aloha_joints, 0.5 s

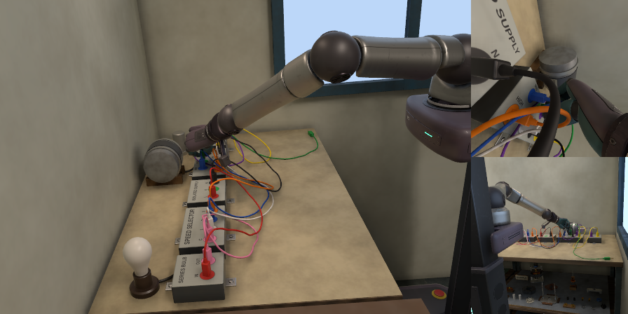R joints -21 81 -54 74 4 5 5, 700 -232 72, -7 -74 -67, 100 -7 -2, 1, tips 15 36 124, 17 60 125, 7 45 62, -10 44 55, -22 42 51. Torso joints 716. Base. Camera 600 985 580, 0 -92 -40, -100 3 -8
[-0.369, 1.411, -0.935, 1.290, 0.064, 0.088, 0.094, 0.01, 0.015, 0.036, 0.124, 0.017, 0.060, 0.125, 0.007, 0.045, 0.062, -0.010, 0.044, 0.055, -0.022, 0.042, 0.051, 0.716, 0.000, 0.000, 0.000]

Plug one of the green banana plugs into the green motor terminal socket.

[-0.327, 1.388, -0.869, 1.307, 0.063, 0.048, 0.079, 0.00, 0.019, 0.067, 0.110, 0.022, 0.029, 0.110, 0.007, 0.045, 0.062, -0.010, 0.043, 0.056, -0.022, 0.042, 0.051, 0.716, 0.000, 0.000, 0.000]
